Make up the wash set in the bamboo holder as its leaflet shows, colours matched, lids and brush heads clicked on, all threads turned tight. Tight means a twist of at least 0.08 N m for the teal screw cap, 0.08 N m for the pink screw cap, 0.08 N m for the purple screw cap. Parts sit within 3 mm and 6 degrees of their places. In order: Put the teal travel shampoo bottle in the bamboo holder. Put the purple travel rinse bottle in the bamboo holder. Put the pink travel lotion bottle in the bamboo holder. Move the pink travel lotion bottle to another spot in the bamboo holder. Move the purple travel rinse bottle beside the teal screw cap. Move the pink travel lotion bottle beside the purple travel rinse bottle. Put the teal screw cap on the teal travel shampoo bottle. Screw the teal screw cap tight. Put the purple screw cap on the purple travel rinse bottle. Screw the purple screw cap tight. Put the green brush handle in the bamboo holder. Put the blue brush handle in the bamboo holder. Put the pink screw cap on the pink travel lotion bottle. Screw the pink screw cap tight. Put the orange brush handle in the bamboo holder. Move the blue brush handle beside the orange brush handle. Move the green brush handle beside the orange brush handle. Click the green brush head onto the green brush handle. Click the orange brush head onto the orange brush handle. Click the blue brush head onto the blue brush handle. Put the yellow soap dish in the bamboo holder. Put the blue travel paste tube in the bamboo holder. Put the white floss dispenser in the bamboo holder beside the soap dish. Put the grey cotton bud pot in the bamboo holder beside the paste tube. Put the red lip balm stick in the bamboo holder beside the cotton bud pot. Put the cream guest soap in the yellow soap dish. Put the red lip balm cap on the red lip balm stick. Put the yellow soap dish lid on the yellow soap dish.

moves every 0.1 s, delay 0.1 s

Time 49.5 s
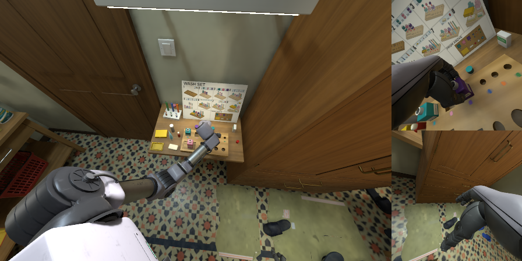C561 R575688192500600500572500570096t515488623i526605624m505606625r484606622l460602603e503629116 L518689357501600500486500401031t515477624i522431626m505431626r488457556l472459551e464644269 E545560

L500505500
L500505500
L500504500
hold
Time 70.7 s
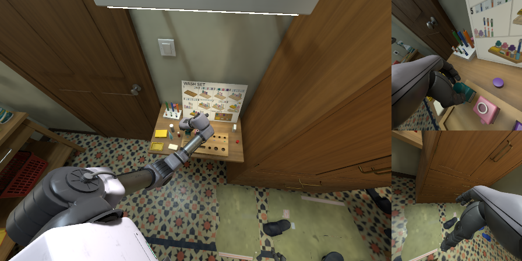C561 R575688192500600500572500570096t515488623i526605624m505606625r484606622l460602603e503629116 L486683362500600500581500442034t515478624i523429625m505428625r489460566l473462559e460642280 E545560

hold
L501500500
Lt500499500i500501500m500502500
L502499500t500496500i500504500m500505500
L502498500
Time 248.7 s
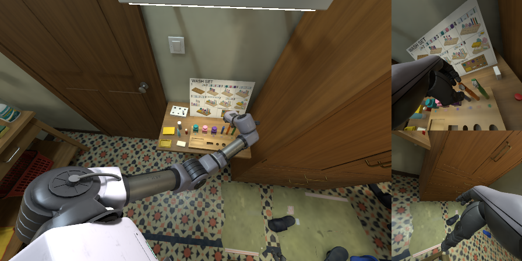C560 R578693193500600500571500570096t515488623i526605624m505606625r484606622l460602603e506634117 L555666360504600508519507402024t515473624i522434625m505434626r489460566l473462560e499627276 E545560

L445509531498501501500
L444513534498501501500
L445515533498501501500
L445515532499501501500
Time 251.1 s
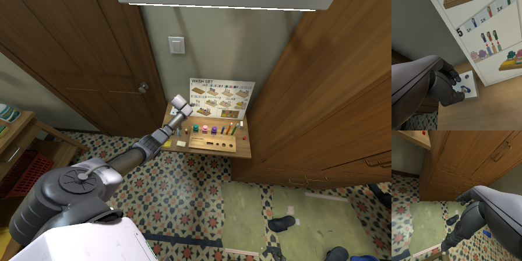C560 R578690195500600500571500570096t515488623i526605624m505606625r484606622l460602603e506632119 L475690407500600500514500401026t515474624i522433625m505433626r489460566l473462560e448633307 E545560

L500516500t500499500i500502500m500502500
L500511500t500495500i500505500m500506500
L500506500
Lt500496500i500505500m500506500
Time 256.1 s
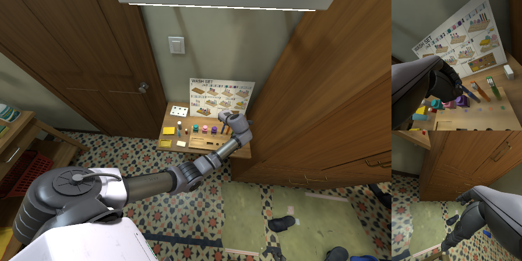C560 R578693193500600500571500570096t515488623i526605624m505606625r484606622l460602603e506634117 L548667361502599511519510402003t515464624i521441626m505450624r488457556l472460551e494632275 E545560

L500505500
L500505499
hold
L500503499500500500500
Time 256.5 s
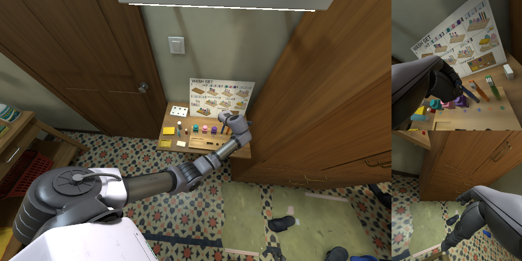C560 R578693194500600500571500570096t515488623i526605624m505606625r484606622l460602603e506634117 L548668362502599511519511402003t515464624i521442626m505450624r488457556l472460551e494632275 E545560

hold
hold
L499506499t505476490i498520491m500503499
L499508499t505474488i498521490m500504498
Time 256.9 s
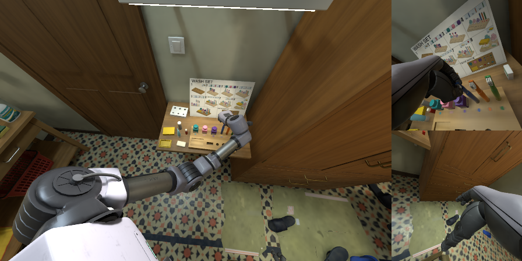C560 R578693194500600500571500570096t515488623i526605624m505606625r484606622l460602603e506634117 L548668362502599512519511402003t515464624i521442626m505450624r488457556l472460551e494632275 E545560

L499510498t505473488i498523490m500504499
L500511497
L499513497
L498514496i498524489
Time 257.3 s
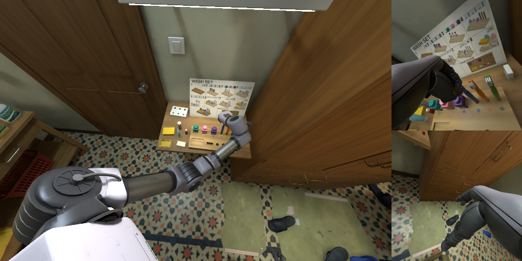C560 R578693194500600500571500570096t515488623i526605624m505606625r484606622l460602603e506634117 L548670362502599512519512403001t514462623i521441626m505451624r488457556l472460551e493632274 E545560

L497514496t504474488i498519492m500510493
hold
L497511497
L497509497
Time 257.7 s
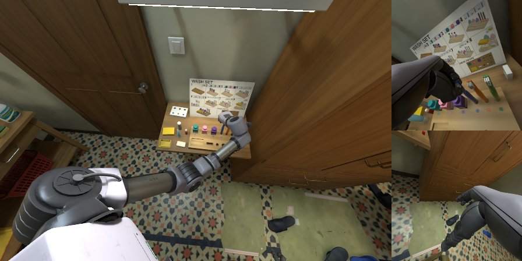C560 R578693194500600500571500570096t515488623i526605624m505606625r484606622l460602603e506634117 L549670362503599513519512403001t514462623i522441626m505452623r488457556l472460551e493632274 E545560

L497508497
hold
hold
L497507497
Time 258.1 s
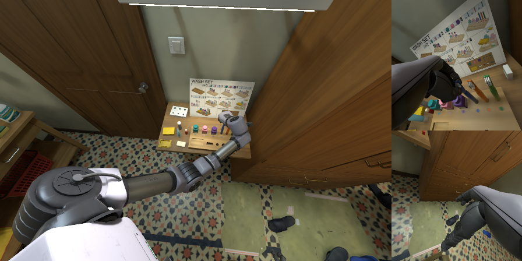C560 R578693194500600500571500570096t515488623i526605624m505606625r484606622l460602603e506634117 L548670362503599512519512403000t514461623i522440626m505452623r488457556l472460551e493632274 E545560

L497505498
L498505498
hold
hold
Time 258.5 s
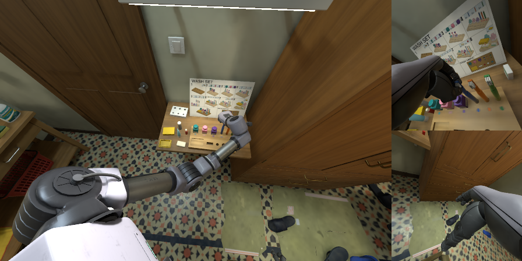C560 R578693194500600500571500570096t515488623i526605624m505606625r484606622l460602603e506634117 L548670362502599512519511403000t514461623i522440626m505452623r488457556l472460551e493632275 E545560

L499507498t504473487i498522491m500511493
L499509497t504472487
L498511497
L498513496
L497515496
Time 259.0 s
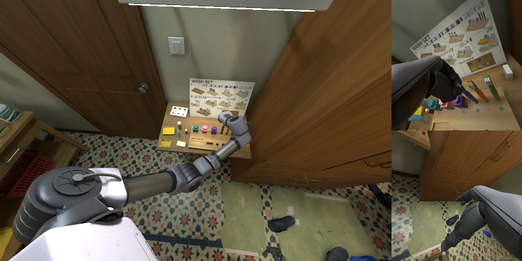C560 R578693194500600500571500570096t515488623i526605624m505606625r484606622l460602603e506634117 L549670362503599512519512403000t514461623i522440626m505452623r488457556l472460551e493632274 E545560

L497516496
L497516495
hold
L496513495
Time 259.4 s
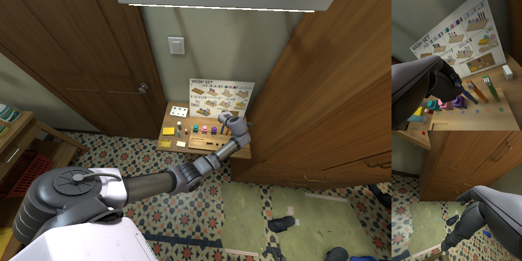C560 R578693194500600500571500570096t515488623i526605624m505606625r484606622l460602603e506634117 L549670362503599513519512403000t514461623i522440626m505452623r488457556l472460551e493633274 E545560

L496510496
hold
hold
L497508497
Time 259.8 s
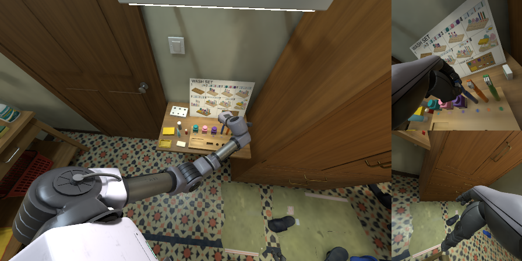C560 R578693194500600500571500570096t515488623i526605624m505606625r484606622l460602603e506634117 L549670362503599513519512403000t514461623i522440626m505452623r488457556l472460551e493632274 E545560

L497506497
hold
L498506498
hold
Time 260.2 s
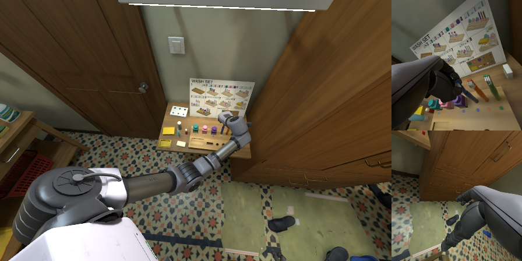C560 R578693194500600500571500570096t515488623i526605624m505606625r484606622l460602603e506634117 L548670361502599512519512403000t514461623i522440626m505452623r488457556l472460551e493632274 E545560

hold
L498509498
L498511497
L498513497
L498515496
L497517495
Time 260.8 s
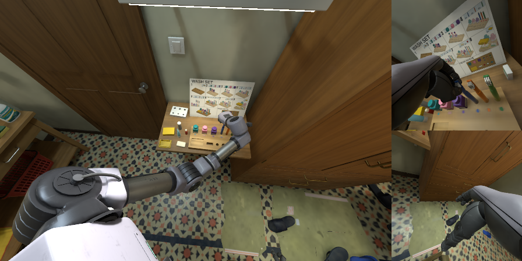C560 R578693194500600500571500570096t515488623i526605624m505606625r484606622l460602603e506634117 L549670362503599513519512403000t514461623i522440626m505452623r488457556l472460551e493632274 E545560

L497519494
L496519494
hold
L495515495
